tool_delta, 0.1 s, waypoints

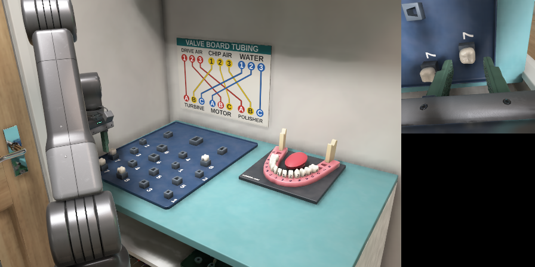R -352 525 1097, 0 100 0, -62 0 -79, 42. Base. Camera 595, -1 40 92, 100 4 0

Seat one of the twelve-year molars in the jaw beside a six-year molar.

R501499501500500499500 B500501499
